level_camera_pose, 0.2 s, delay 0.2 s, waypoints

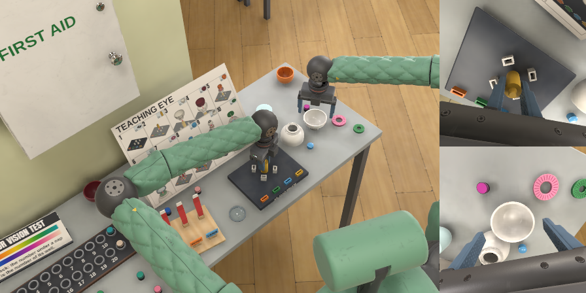R 240 1333 1201, 0 100 0, 95 0 -31, 102. L 43 1358 998, 0 100 0, 54 0 84, 25. Base. Camera 1418, -6 78 62, 100 8 0
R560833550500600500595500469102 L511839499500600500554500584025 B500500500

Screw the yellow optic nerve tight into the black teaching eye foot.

L511839499500600500579500562019
